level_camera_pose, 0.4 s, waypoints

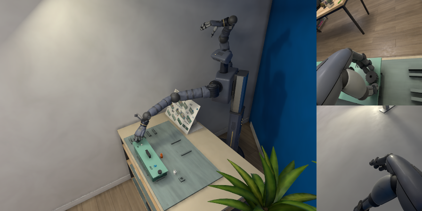R 382 393 1733, -61 73 31, -79 -60 -13, 96, tips 15 -12 123, 21 106 124, 4 106 125, -13 107 122, -28 104 102. L -276 1108 1233, -11 99 7, 55 0 84, 31, tips 15 -23 124, 24 -69 125, 6 -69 125, -10 -40 66, -22 -39 59. Base. Camera 1219, -5 53 84, 100 10 0
R596598683439573531421440487096t500500500i500500500m500500500r500500500l500500500 L431777558489599507555500584031t500500500i500500500m500500500r500500500l500500500 B500500500

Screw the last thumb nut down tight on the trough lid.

R596598683440573531421440487096 L431777558495600505573500568010t500496500i500508500m500508500
